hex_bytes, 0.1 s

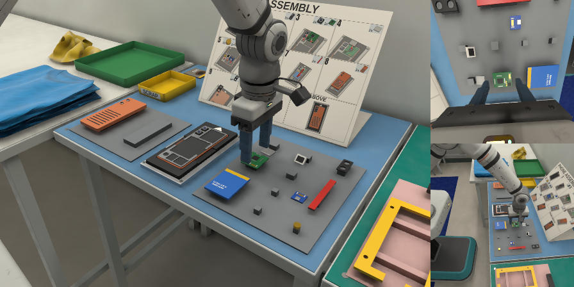R 74 408 609, 0 100 0, -61 0 -79, 58. Base. Camera 450, -1 54 84, 100 2 0

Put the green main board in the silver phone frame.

80080083380080080078C800800800
